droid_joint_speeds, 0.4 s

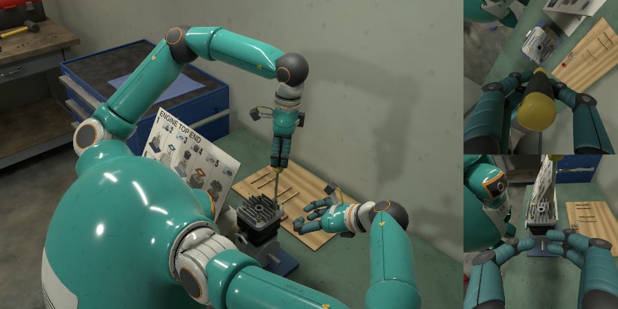R joints 8 105 6 121 -21 62 -168, 319 -217 288, -7 83 -56, 100 7 -1, 16, tips 0 -17 129, 12 16 130, -12 16 131. L joints 145 27 -89 79 -44 89 115, 345 -110 387, -3 0 -100, 81 59 -2, 15, tips 0 16 145, 12 -19 146, -12 -13 146. Torso joints 466. Base. Camera -285 -659 1017, 52 61 -60, 76 -65 0

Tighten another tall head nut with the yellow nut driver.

[0.00, 0.00, -0.01, 0.00, 0.00, 0.00, 0.00, 0.88, 0.000, 0.000, 0.000, 0.000, 0.000, 0.000, 0.000, 0.000, 0.000, -0.03, 0.00, 0.04, 0.00, -0.04, 0.02, -0.19, 1.00, 0.000, 0.000, 0.000, 0.000, 0.000, 0.000, 0.000, 0.000, 0.000, 0.000, 0.000, 0.000, 0.000]
